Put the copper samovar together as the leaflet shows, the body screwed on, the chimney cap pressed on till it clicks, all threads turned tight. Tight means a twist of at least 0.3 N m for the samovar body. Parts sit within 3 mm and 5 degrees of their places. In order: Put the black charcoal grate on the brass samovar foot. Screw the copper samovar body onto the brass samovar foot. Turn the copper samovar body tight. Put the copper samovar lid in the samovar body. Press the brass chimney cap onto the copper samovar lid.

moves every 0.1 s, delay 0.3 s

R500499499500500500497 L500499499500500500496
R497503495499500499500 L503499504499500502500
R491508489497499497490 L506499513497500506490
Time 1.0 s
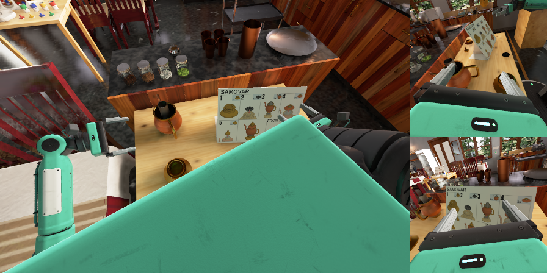C560 R584623356453516587588500548110e596621217 L426626330586532540530533410110e392641222

R483516480494498495500 L511499525493499513500
R476524472491497493491e486489477 L516499536489499520490
R470530465489496490500e472495476 L520499544485499525500
R466535461486495488491e465497476 L521500550483498530493
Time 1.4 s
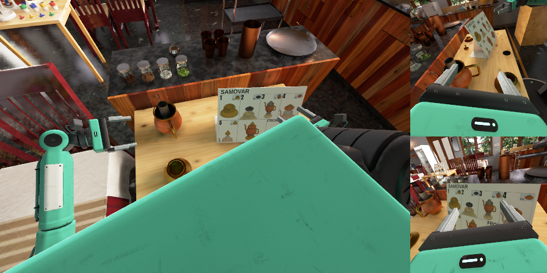C560 R582626353452520586587499549100e596620215 L427627334584538539528532409097e391640225

R465537460484493487500e475491478 L520501552482497534500
R465538460483492487500 L519502552482496535500
R465540461483492488500 L519505550483496534500
R465542462483492488500 L518509548484497533500
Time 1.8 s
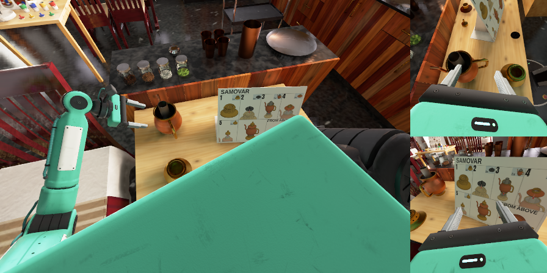C560 R569639338452542577584495554082e586617205 L436627353561574528520520404080e386628251

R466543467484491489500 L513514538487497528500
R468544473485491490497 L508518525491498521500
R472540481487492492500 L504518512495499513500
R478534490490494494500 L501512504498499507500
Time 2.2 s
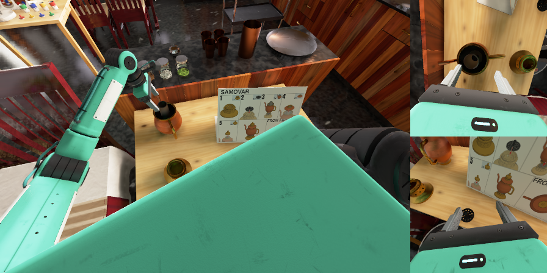C560 R553657322455567559576495565082e578613198 L443630374518598507518504402080e397606285

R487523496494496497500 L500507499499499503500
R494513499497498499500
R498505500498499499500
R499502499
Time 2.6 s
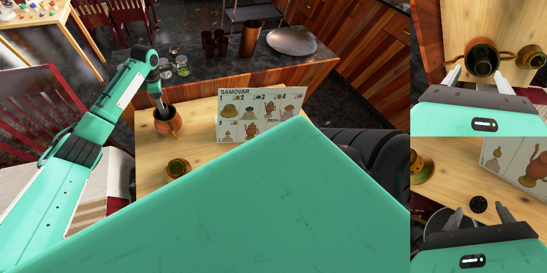C560 R543673316457580542569499572079e572618200 L444637380500600500520500402080e408597295

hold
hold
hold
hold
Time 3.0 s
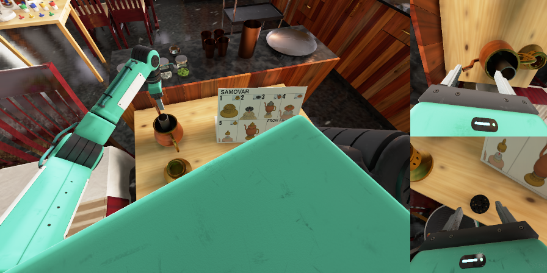C560 R542676316457582539568500573079e572621202 L444637379500600500520500402080e408597295

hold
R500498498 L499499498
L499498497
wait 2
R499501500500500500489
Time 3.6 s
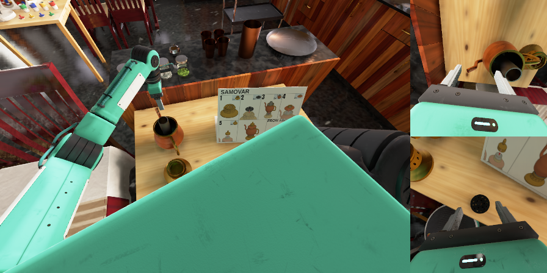C560 R542675316457582539568500573079e572620202 L444637379500600500520500402080e408597295

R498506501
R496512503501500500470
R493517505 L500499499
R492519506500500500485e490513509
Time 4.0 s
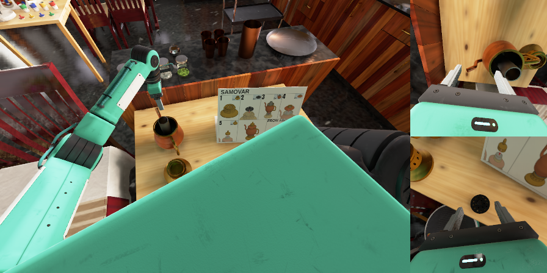C560 R542676316457582539568500573068e572621202 L444637379500600500520500402080e408598295

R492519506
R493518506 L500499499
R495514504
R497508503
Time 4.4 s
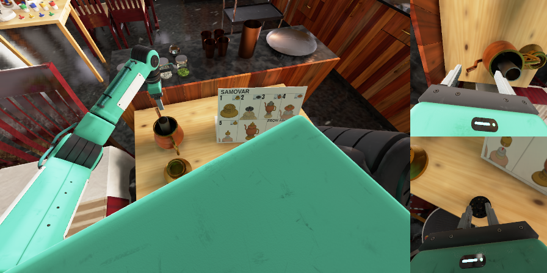C560 R539683319457581540568500573032e570624205 L444637379500600500520500402080e408597295

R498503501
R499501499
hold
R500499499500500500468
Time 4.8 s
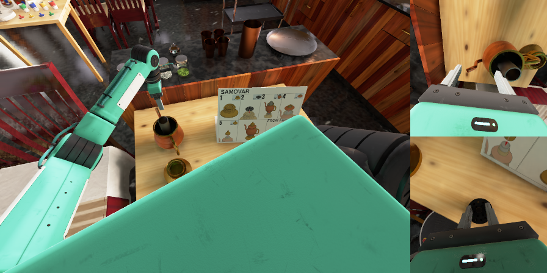C560 R537689321457581539568500573032e568627208 L444637379500600500520500402080e408597295

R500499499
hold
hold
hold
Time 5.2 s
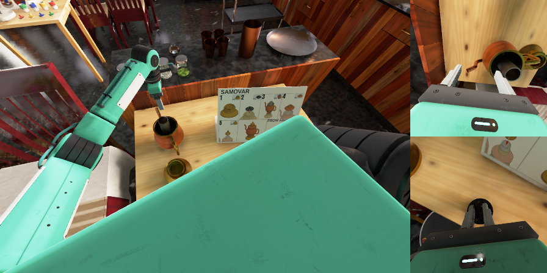C560 R537689321457581539568500573013e568627208 L444637379500600500520500402080e408597295

hold
R498490499 L501491492
R494480498 L502483483500499500500
R482471497500497500500 L505483467500498500500e480506488
R469466495500493499500e501503504 L507489453500497500500e467504482
R457467494500489498500e507508512 L507499451500497500500e464500482
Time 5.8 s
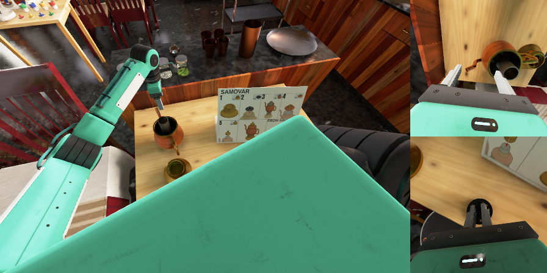C560 R536685320457582539568500573013e567627207 L445634376500600500521500402080e406598294

R449471492499486498500e502514518 L506506458e470497485
R445475492499484499500e492520523 L505509474499499500500e483499490
R444478492499482500500e486523527 L503508488
R443482492499482500500e484524531 L501506496
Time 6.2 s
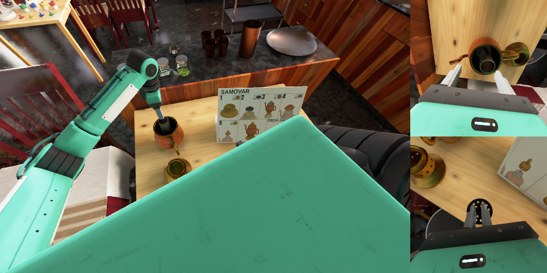C560 R519672319454583532557499582013e567630211 L448632358500600501524501403080e393599287

R442484492499481500500e496526543
R441486491499481501500e514528559
R442489491500482502500e512527565
R443494491500483503500e495523556
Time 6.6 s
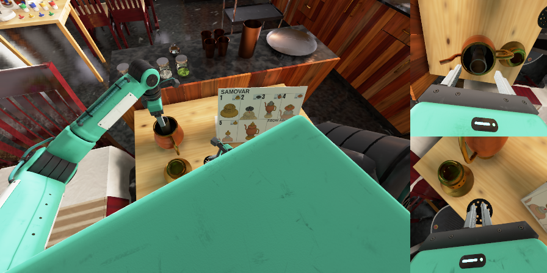C560 R498665316449584520537500593013e563637219 L449635355500600500525500403080e391600285

R445497491500484503500e478517541
R455503493500487503500
R467507494500491502500 L500499498
R483508496500495502500
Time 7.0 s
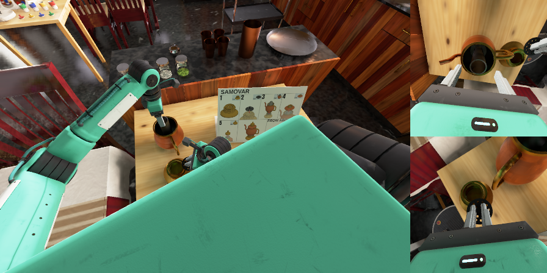C560 R471662312444583505509500600013e562649245 L449635355500600500525500403080e391600285

R494506498
R499504500500499501500
hold
hold
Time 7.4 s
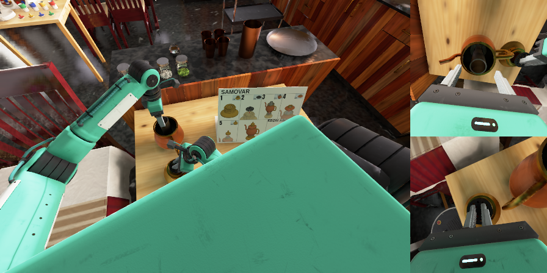C560 R462665311442581500500500600013e558650250 L449635355500600500525500403080e391600285

hold
hold
R497505500500500499500 L500508499500500500491
R494512501500500498500 L500518500500500500484
R495514501e495501501 L500527500
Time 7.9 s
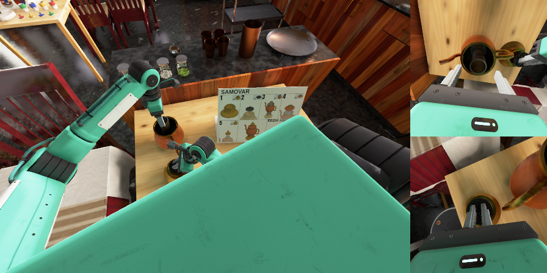C560 R462666311441581500500500600013e558650250 L449635355500600500525500403080e391600285

R499513500e498500498 L500531500
R501511499500500500500e501499498 L500532499
R501508499 L500529499
R501505499 L500521499
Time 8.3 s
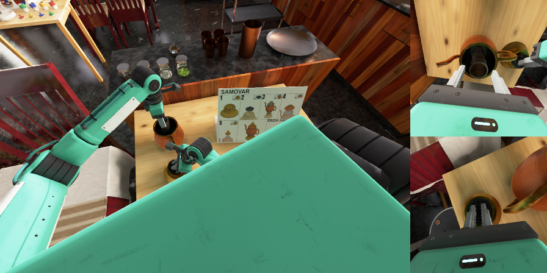C560 R460670311443582500500500600013e557651251 L449642355500600500525500403064e392603284

R501503499 L500512500
L501506499
L501502499
hold
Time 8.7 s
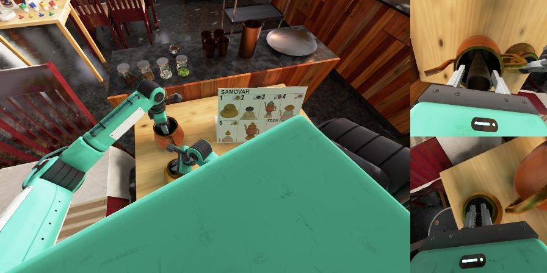C560 R460674311442582500500500600013e558650250 L448655355500600500525500403064e394608281

L500498500500500500460
L500499499500500499460
L500499499500500500460
L500499499500500500490
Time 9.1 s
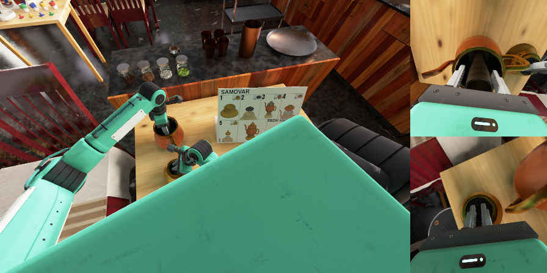C560 R460674312442582500500500600013e558650250 L449656355500600500525500403064e394608281

L500499500500500500490
L500499500500500500490
hold
hold
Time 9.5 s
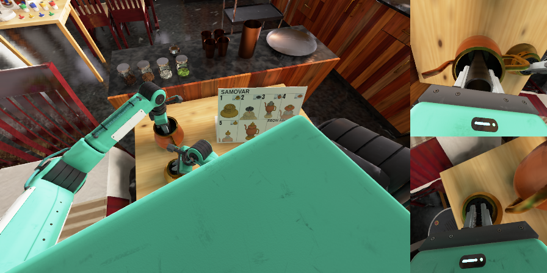C560 R460674312442582500500500600013e558650250 L449656355500600500525500403044e394608281

hold
hold
R500502499500500499521
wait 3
R503495499
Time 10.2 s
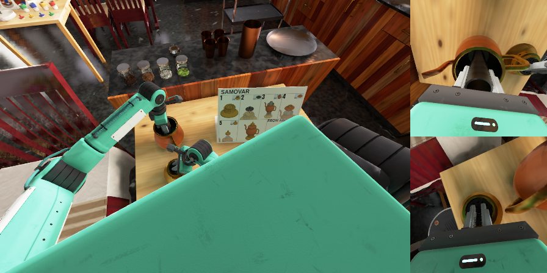C560 R460674312443582500500501600019e558650250 L449656356500600500525500403044e394608281

R508486499
R513476500 L500494499
R516468500e502501503 L500483498
R518469500e502500503 L501467492500501500500
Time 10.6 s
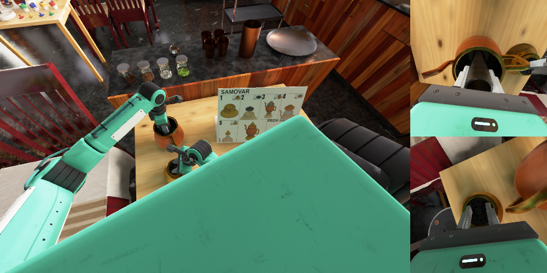C560 R460674311443582499500501600034e558650250 L449656355500600500525500403044e394608281

R521476501e507500504 L503452484501504500500
R531486505e518498505 L504447473501507500500e484485499
R544492509e530496504 L504452464500508500500e477481497
R556495512e540492501 L505462457500508500500e469472495
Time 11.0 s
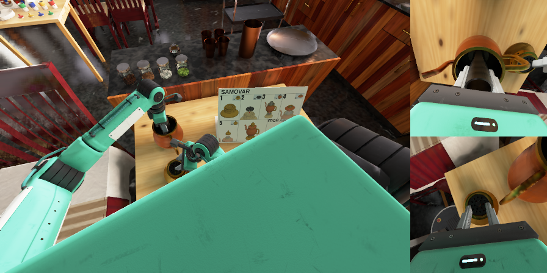C560 R468661311443582499500501600034e562650251 L449648353500600500524500403044e391605281

R563497514e547487499 L505471451500508500500e467469493
R568498513e551482496 L504479450500508500500e470470491
R568499511e549478492 L504488454500507500500e478482490
R570499511499504498500e544476487 L503495465500505500500e487494491
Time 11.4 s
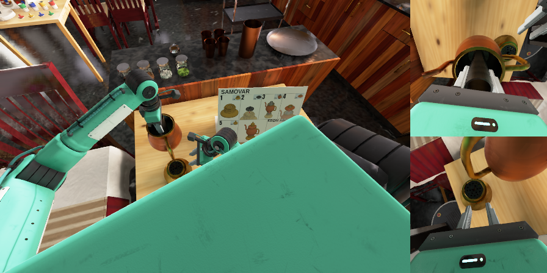C560 R488657316443582499500501600034e578646251 L451632338500600500513500401044e380595279

R571499510497510495500e535477483 L503499480500503500500e495500494
R571500509496517492500e524479478 L501501492e498501497
R572501509495524489500e514481474 Le499500499
R573500507495531488500e505483471
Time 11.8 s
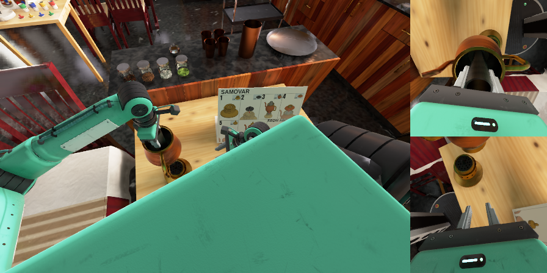C560 R517657322444583501504502600034e597637245 L452629322500600500504500400044e373592275

R574499506496534488500e498487469
R575499504497536489500e491490470
R575499503499538490500e485493471 L500496499
R574499502502539491500e480496473
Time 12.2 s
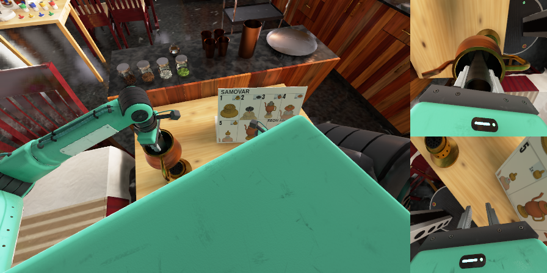C560 R548657326459591512540506591034e600629232 L452630321500600500503500400044e373593275

R575498501504540493500e475500476
R575496499507540495500
R575496498509540496500
R575495497511538497500
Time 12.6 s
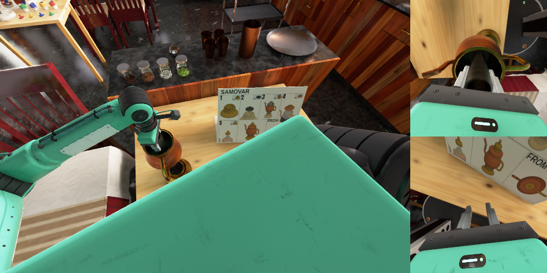C560 R575656328479594526578500563034e595627223 L452631321500600500503500400044e373593275

R574495495513537499500
R573495494514534500500
R571494493515531501500e480515510
R564494493514526501500
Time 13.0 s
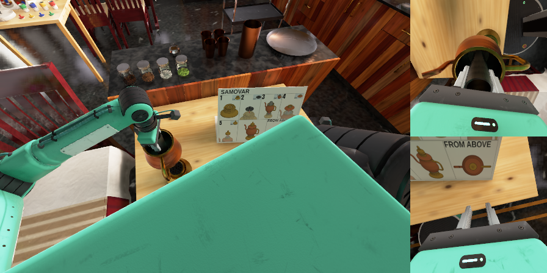C560 R607654328504591542599491511034e585628217 L452631321500600500503500400044e373593275

R551496495512521502500
R535498497508514501500
R521499498505508500500
R510500499503504500500
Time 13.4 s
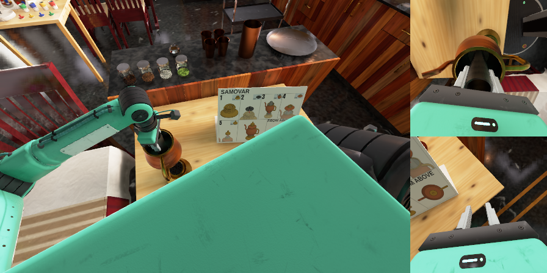C560 R636651325523581554594495466034e578633219 L452631321500600500503500400044e373593275

R504500498
hold
hold
hold
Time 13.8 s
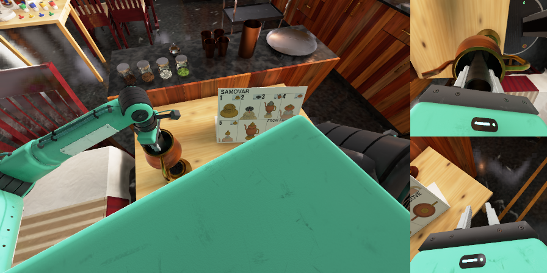C560 R647650325530576557588500453034e577635222 L452630321500600500503500400044e373593275

R500499499 L506496493
L512497487
L518498481
L519501480
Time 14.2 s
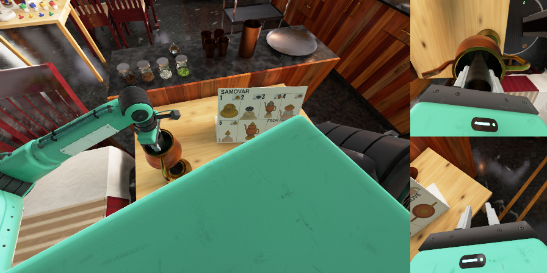C560 R647650325530576557588500453034e577635222 L453631320500600500504500400044e374593275

L516507482499501499500
L512511487
L506511492
L502508496e500503498
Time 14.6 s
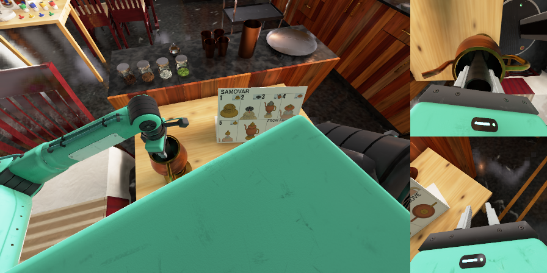C560 R647650325530576557588500453034e577635222 L460633313501600500503500400044e377597276

L499505498e499501498
L499503499500501500500e499500499
L500501498500508500500e499497501
L500500499500518500500
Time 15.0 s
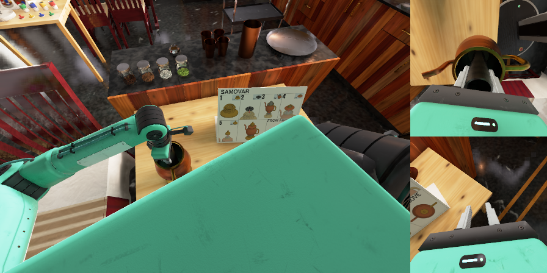C560 R647650325530576557588500453034e577635222 L462638312501600500503500400044e378599275

L500500499500530500500
L500500499500540500500e495485506
L500500499500548500500
L500501499500553500500e495480507
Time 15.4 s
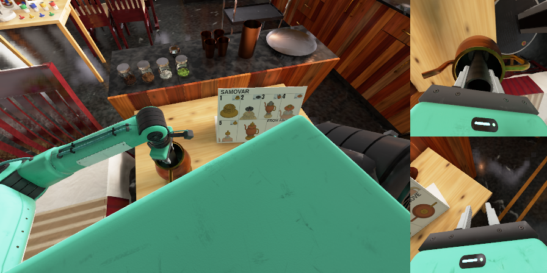C560 R647650325530576557588500453034e577635222 L462639312501600500484500401044e377598276

L500501499500555500500
L500501499500555500500
L500501499500555499500e497483506
L499500499500554499500
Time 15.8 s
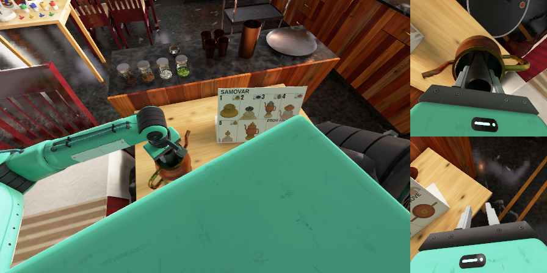C560 R647651325530576557588500453034e577635223 L462640312501600499415500447044e375589279

L500500499500555499500e498482506
L500501499500555499500
L500501499500555499500e499484505
L499501499499554499500
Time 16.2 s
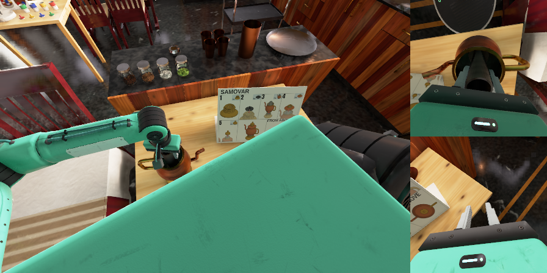C560 R647650325530576557588500453034e577635222 L461639312500600499404500527044e374581282

L499501499499555499500e500485504
L499500499499555499500
L499501499499555499500e502484505
L499501499499554500500
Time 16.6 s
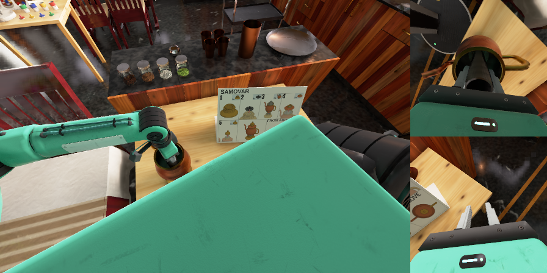C560 R647650325530576557588500453034e577635223 L461639312500600500447500585044e374575284

L499501499499554500500
L499501499499555500500e504487505
L499501499499555500500
L499500499499555500500
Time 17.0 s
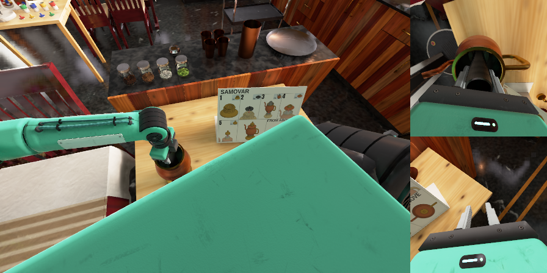C560 R647650325530576557588500453034e577635223 L462640312500600500536500593044e374567286

L499500499500555500500e503485504
L499501499500555500500
L499500499500556500500
L499500499500555500500
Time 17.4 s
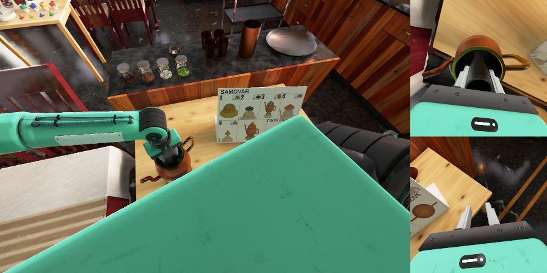C560 R647650325530576557588500453034e577635223 L462640312501600500589500545044e375563287

L500500499500551500500e504488504
L500500499500544500500
L500500499500534499500
L500500499500523499500
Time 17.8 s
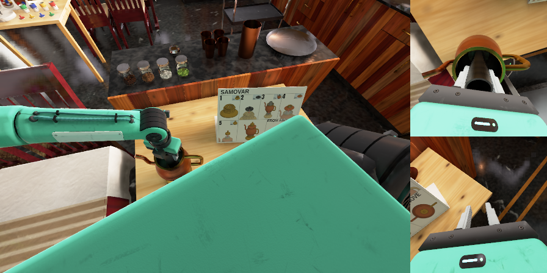C560 R647651325530576557588500453034e577635222 L461640312500600500594500465044e376557289

L500500499500512499500
hold
hold
L500504499501500499519
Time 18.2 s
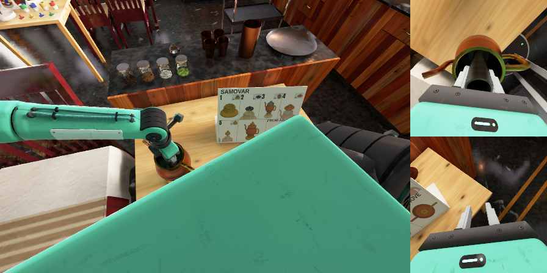C560 R647650325530576557588500453034e577635222 L462640312500600500568500426044e377553290

hold
hold
L499500499500500500500
L499499498500498500500
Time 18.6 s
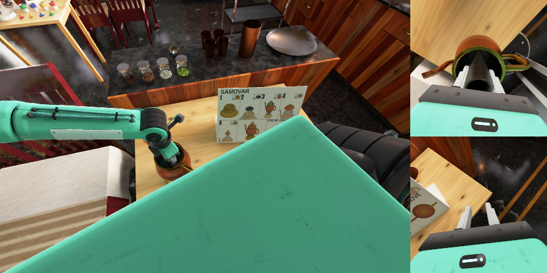C560 R647650325530576557588500453034e577635222 L462641312500600500567500426063e377554290

L500499498500488500500
L500499499500476500500
L500499499500461500500e499505499
L500498499500449500500
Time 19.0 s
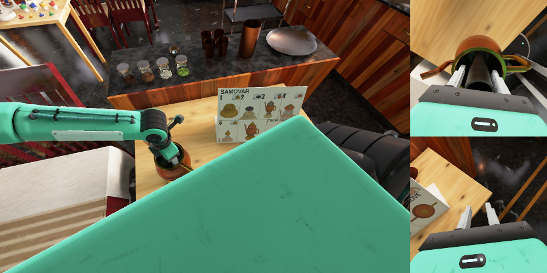C560 R647650325530576557588500453034e577635222 L462641312500600500572500431063e377555289

L500498499500443500500
L499499498500442500500
L499499498500443500500
L500499499500443501500
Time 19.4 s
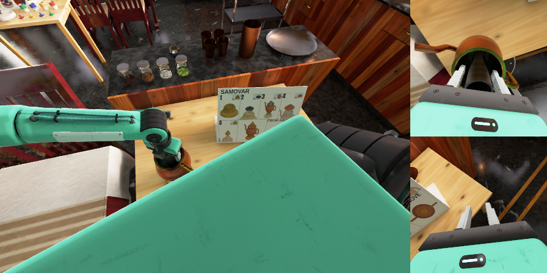C560 R647650325530576557588500453034e577635222 L462641312500600500600500492063e376558288

L500499499500443501500
L500499499500442500500
L500499499501442500500e498512496
L500499498500443501500
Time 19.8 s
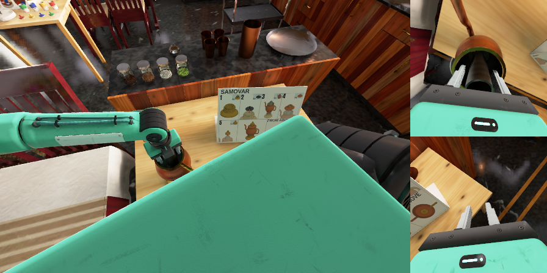C560 R647650325530576557588500453034e577635222 L462640312500600500572500569063e375564287

L500499498500443500500
L500499499500443500500
L499499499500443500500
L500499499500442500500e500514496
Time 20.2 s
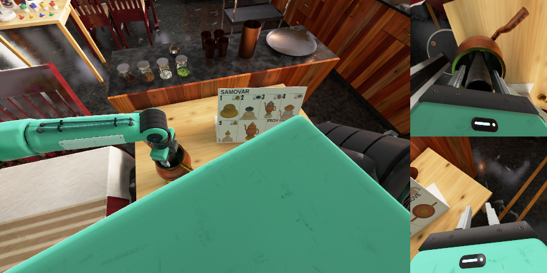C560 R647651325530576557588500453034e577635222 L462641312500600500495500600063e374571285

L500499499500442500500
L500499499500442500500
L499499499500442500500
L499499498500445500500
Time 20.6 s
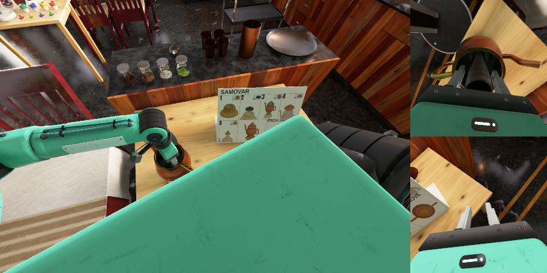C560 R647650325530576557588500453034e577635222 L462640312500600500423500563063e374577283

L500499498500457500500
L500499499500469500460
L500499499500483501460
L500500499500494500460
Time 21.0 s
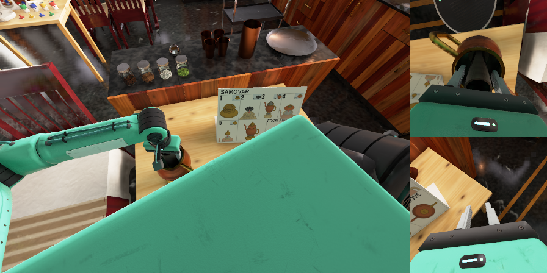C560 R647650325530576557588500453034e577635222 L462640312501600500400501492063e374585280

L500500498500500500490
L500500498500502500490e500496502
L500500498500509500490
L500500498500519500500
